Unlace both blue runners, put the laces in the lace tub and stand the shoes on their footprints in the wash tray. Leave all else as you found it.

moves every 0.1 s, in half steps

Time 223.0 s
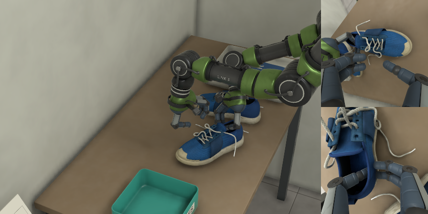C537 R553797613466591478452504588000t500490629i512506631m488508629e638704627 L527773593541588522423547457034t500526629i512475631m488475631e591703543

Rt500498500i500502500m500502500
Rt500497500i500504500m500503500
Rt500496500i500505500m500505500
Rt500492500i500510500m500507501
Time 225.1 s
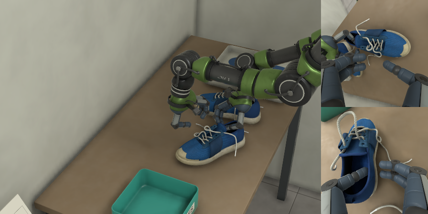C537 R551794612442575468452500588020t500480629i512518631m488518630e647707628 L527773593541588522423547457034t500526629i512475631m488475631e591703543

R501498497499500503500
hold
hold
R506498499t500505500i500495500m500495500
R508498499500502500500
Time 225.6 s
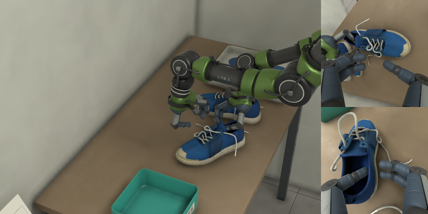C537 R551794611441574468452500588020t500480629i512518631m488518630e647707627 L527773593541588522423547457034t500526629i512475631m488475631e591703543

Ri500495500
Rt500499500i500495500m500495500
Ri500495500m500495500
Rt500498500i500495500
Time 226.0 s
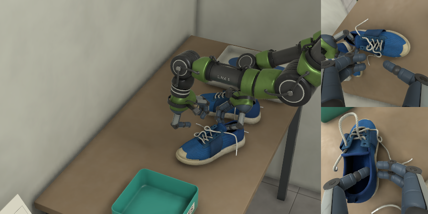C537 R552794611441574469453500588010t500483629i512511631m488511630e648707627 L527773593541588522423547457034t500526629i512475631m488475631e591703543

Ri500495500m500495500
Ri500495500m500495500
Ri500496500m500495500
R502500499t500506497i500496498m500497498 L506498499
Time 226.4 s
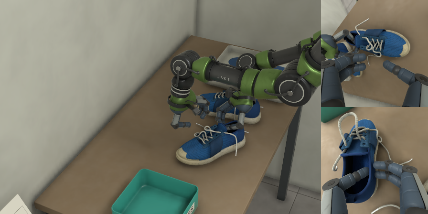C537 R552794611441574469453500588006t500483629i512506631m488506631e648707627 L527773593541588522423547457034t500526629i512475631m488475631e591703543

R502504499t500511493i500494495m500494495 L527500506
R502508499t500508496i500497497m500497497 L550502513502502499500
R503512501i500498498m500496497 L568504520
R504514500t500507496i500497498m500494497 L573504522
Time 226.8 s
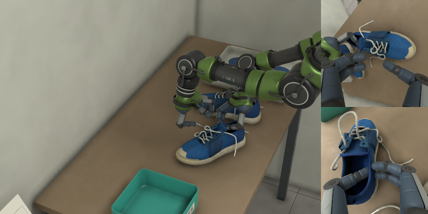C537 R552794611441574469453500588002t500486628i512503628m488506629e648707627 L533773595541588522422547458034t500526629i512475631m488475631e595704542

R503514501t500509495i500496497m500493496 L556504517
Rt500511494i500495497m500492496
Rt500512493i500493496m500491495 L511500504
R504514500t500513492i500492496m500490495
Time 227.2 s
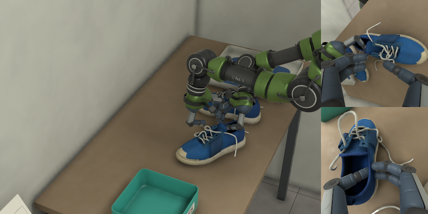C537 R551794611441574468453500588001t500486627i512503627m488506628e647707628 L539773597541588523422547458034t500526629i512475631m488475631e599706541

Rt500514491
hold
L502502499498508501500t500495500i500505500m500505500
L504506498495524502500
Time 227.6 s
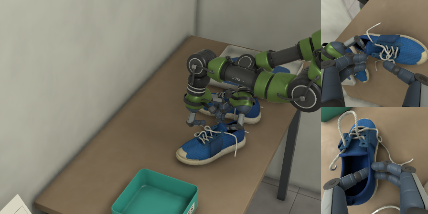C537 R551795611441574468453500588001t500486627i512503627m488506628e647707628 L540774597542588522422547459033t500526629i512476631m488476631e599706541

L505510498493538503500t500495500i500506500m500505500
L507512497491546504500t500495500i500506500m500505500
L507512497489548505500t500495500m500505500
L507512497489550505500t500498499i500502499m500502499
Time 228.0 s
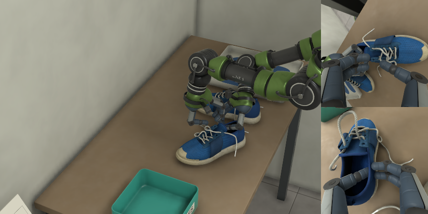C537 R551795611441574468453500588001t500486627i512503627m488506628e647707628 L541776596543590509414544475020t500519629i512483631m488482631e599705543

L507512497489550505500t500493496i500506497m500506497
L507512497491550504500t500498499i500502499m500502499
L509514496491548504500t500494497i500505498m500505498
L509514496491548504500t500503502i500499501m500498501
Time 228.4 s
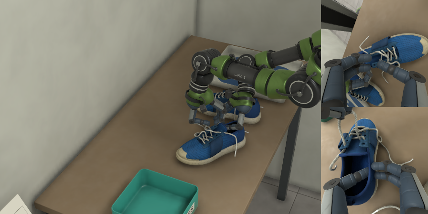C537 R551795611441574468453500588001t500486627i512503627m488506628e647707628 L542778595541591490409541500010t500514627i512487629m488487629e599705544

L509514496491548504500t500502502i500498501m500499501
L509514496489550505500m500498502
L510518493491544504500
L512524492493534503500
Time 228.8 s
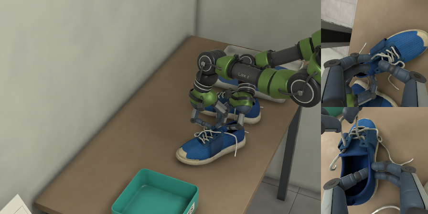C537 R551795611441574468453500588001t500486627i512503627m488506628e647707628 L543780594535591476410540520015t500517629i512485630m488485630e600705545

L513530490496522502500
L514536487
L513532490
hold
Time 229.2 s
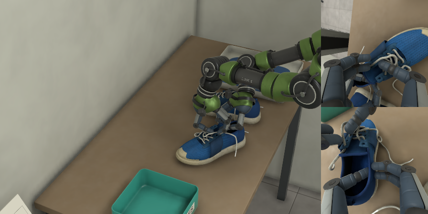C537 R551795611441574468453500588001t500486627i512503627m488506628e647707628 L545786592532590472412539528015t500517629i512484630m488485631e602706544

L505510498
hold
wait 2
Lt500496501i500504501m500504500
Lm500505500
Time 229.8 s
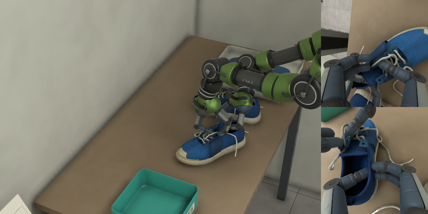C537 R551795611441574468453500588001t500486627i512503627m488506628e647707628 L545786592532591472412539528014t500516629i512485630m488485631e602706544

Lt500495500i500505500m500505500
Lt500495500i500505500m500505500
Lt500495500i500505500m500506500
Lt500495500i500505500m500506500
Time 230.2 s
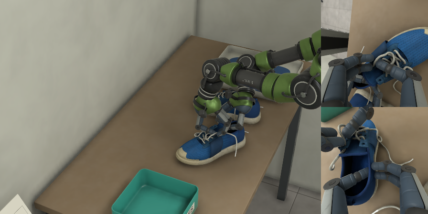C537 R551795611441574468453500588001t500486627i512503627m488506628e647707628 L546786592532591472412539528003t500510630i512491631m488489631e602706544

Lt500495500i500505500m500501500
Lt500495500i500506500m500500499
Lt500495500
Lt500494499i500506499
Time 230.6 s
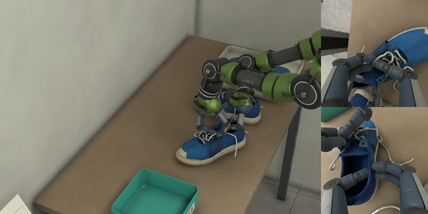C537 R551795611441574468453500588001t500486627i512503627m488506628e647707628 L545786592532591472412539528000t500506631i512494632m488489631e602706544

Lt500493495i500506496m500507497
L500500500t500487490i500512492m500513494
Lt500484485i500515489m500517491
hold
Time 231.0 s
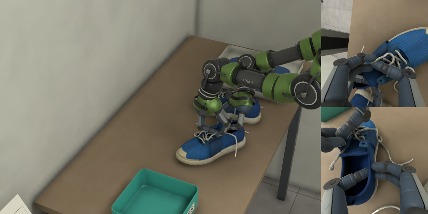C537 R551795611441574469453500588001t500486627i512503627m488506628e647707628 L546787592532590472412539528000t500503628i512496631m488491630e602706544

Lt500486488m500515492
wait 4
L494496501
L494492501
L491486500
L488478499
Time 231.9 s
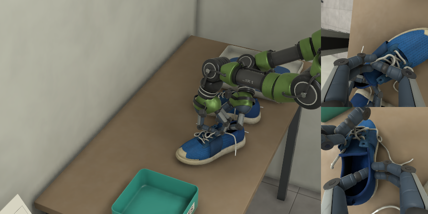C537 R551795611441575469453500588001t500486627i512503627m488506628e647707628 L545785591532590472412539528000t500502628i512496630m488493629e602706544

L487472499
L483466501m500512494
L480460505
L474454510
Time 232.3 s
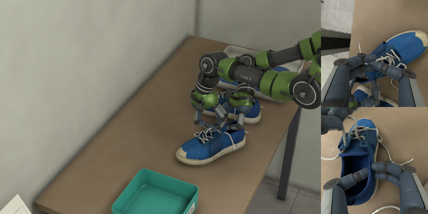C537 R551795611441575469453500588001t500486627i512503627m488506628e647707628 L543781592532591472412539528000t500502627i512496630m488494629e602706544

L468452517
L461452526
L456454538
L456460544
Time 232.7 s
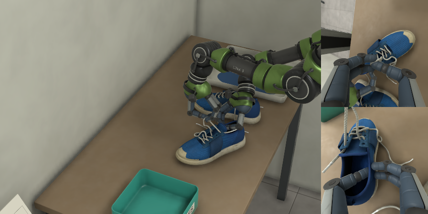C537 R551795611441575469453500588001t500486627i512503627m488506628e647707628 L536773596532591472412539528000t500502627i512497630m488495629e597704548

L466472537
hold
hold
hold
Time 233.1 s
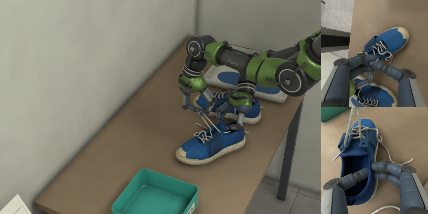C537 R551795611441575469453501588001t500486627i512503627m488506628e647707628 L533771600532590471412540527000t500502627i512497630m488495629e593701552

hold
Lt500487490
L500498500t500495494i500505495m500503497
L504500498t500511500i500490499m500490500
L507500497t500518502i500484500m500485502
L508486499t500524503i500483500m500485502
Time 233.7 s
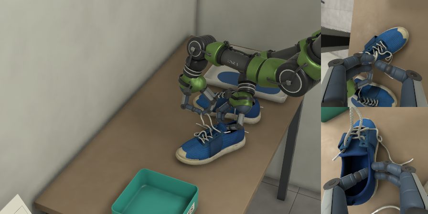C537 R551795611441575469453500588001t500486627i512503627m488506628e647707628 L533771600532591472412539528003t500509627i512490629m488489629e593701552

L509474500500498500500t500519502i500483501m500485502
L506466504500492500500t500510501i500490501m500491501
L504470505502484499500t500503500
L504484500505472498500
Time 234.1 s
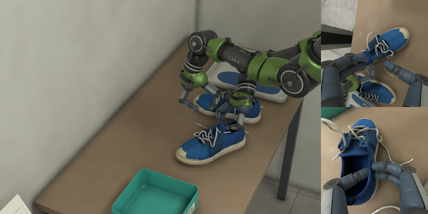C537 R551795611441575469453500588001t500486627i512503627m488506628e647707628 L535766600533591474411539523035t500527629i512475631m488475631e594702551

L506500495507464497500
L507512492509458496500
L508516494508454494500
L508518494508454494500
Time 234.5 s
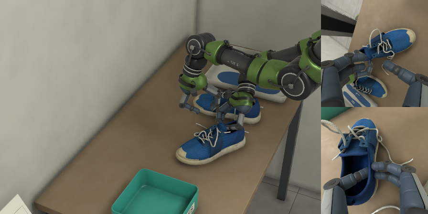C537 R551795611441575469453500588001t500486627i512503627m488506628e647707628 L536767600539591485409540507035t500527629i512475631m488475631e594702549

L510518493506454495500
L509518491507454497500
L509518491507454497500
L509520491509452496500
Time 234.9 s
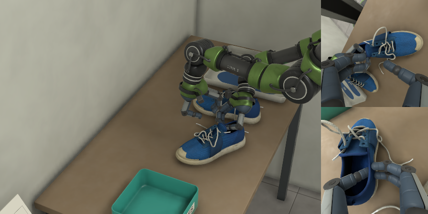C537 R551795611441575469453500588001t500486627i512503627m488506628e647707628 L537770599543590499411543485035t500527629i512475631m488475631e595703547

L509520491509452496500
L512518492509454496500
L512518492509456496500
L508512494505468498500
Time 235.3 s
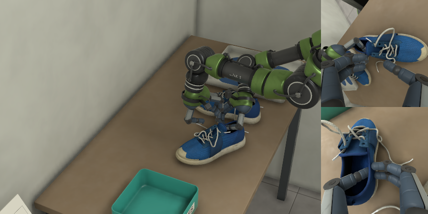C537 R551795611441575469453500588001t500486627i512503627m488506628e647707628 L539773598543589517419546463035t500527629i512475631m488475631e597705543

hold
hold
hold
hold
L505504496496512495500t500496500i500504500m500504500
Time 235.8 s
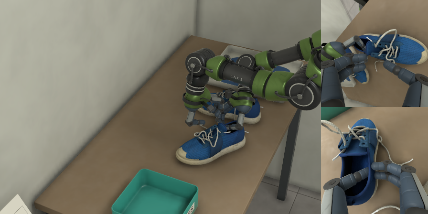C537 R551795611441575469453500588001t500486627i512503627m488506628e647707628 L539774598542588520421547460035t500527629i512475631m488475631e598705542

L508508490491526491500t500490500i500505500m500505500
L511512486490536487500t500495500i500505500m500505500
L510512484487540486500t500495500i500505500m500505500
L510514484488538488500t500497500i500505500m500505500
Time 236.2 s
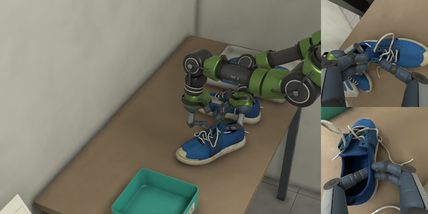C537 R551795611441575469453500588001t500486627i512503627m488506628e647707628 L541775596549587510419549468024t500520629i512479631m488479631e595704545

L513516485488536488500t500499500i500501500m500501500
L517520488491528491500t500495497i500503498m500504498
L520524491495520494500t500499500i500502500m500502500
L523528492t500495498i500504499m500504499
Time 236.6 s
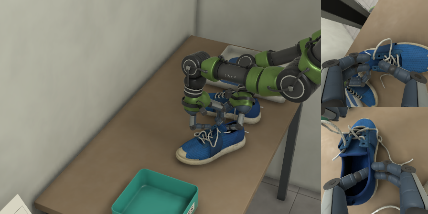C537 R551795611441575469453500588001t500486627i512503627m488506628e647707628 L543778593555583494417553481016t500516628i512483630m488484630e593703547

L522530495t500493496i500507497m500506497
L516524497t500501501i500500501m500500501
Li500499501m500499501
hold
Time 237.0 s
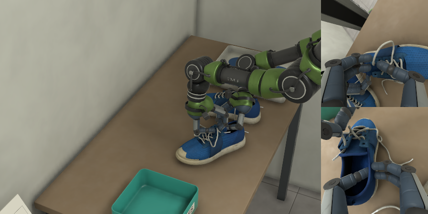C537 R551795611441575469453500588001t500486627i512503627m488506628e647707628 L546782592555583493417554483012t500515628i512486630m488486630e594703547

hold
hold
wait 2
Lt500496500i500504500m500504500
Lm500505500
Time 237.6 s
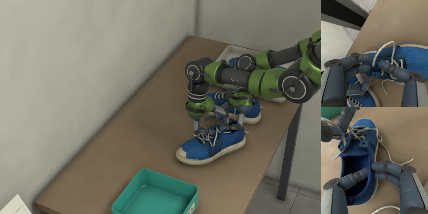C537 R551795611441575469453500588001t500486627i512503627m488506628e647707628 L546783592555583493417554483012t500515629i512486630m488486630e594703547

Lt500495500i500505500
Lt500495500i500505500m500505500
Lt500495500i500505500m500505500
Lt500495500i500505500m500505500
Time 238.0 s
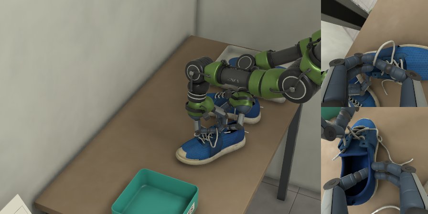C537 R551795611441575469453500588001t500486627i512503627m488506628e647707628 L546783592555583493417554483000t500509629i512492630m488492631e594703547

Lt500495500i500505500m500505500
Lt500495500i500505500m500505500
Lt500495500i500505500m500505500
Lt500494499i500505500m500506499
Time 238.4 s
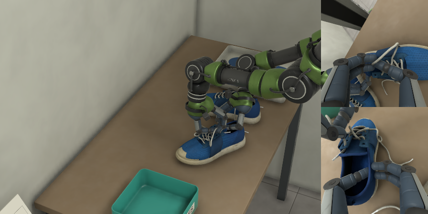C537 R551795611441575469453500588001t500486627i512503627m488506628e647707628 L546783592555583493417554483000t500506631i512496631m488494632e594703547

Lt500495497i500503498m500504497
Lt500489492i500508495m500510494
L502498499t500483486i500512491m500514490
L500496500t500482485i500513491m500516490
L499490498t500483486
